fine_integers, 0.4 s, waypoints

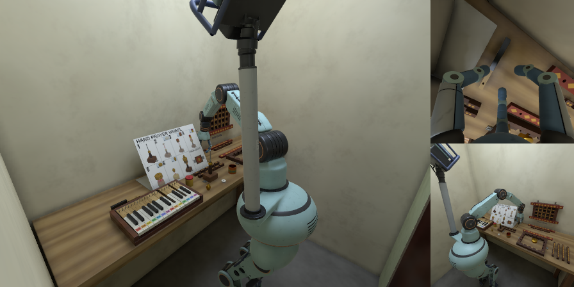R 582 -216 61, 9 6 -99, 6 -100 -6, 49, tips 0 -33 146, 28 17 147, -28 16 146. Base. Camera -378 738 649, 61 -70 -37, -75 -66 1
58225,-21593,6070,-30764,-877,-1380,4946,0,-3327,14630,2793,1672,14695,-2804,1617,14615,0,0,0

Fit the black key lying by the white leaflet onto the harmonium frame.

58779,-20424,5769,-30552,-848,-1123,4961,0,-3325,14633,2788,1668,14700,-2759,1666,14622,-12,14,0
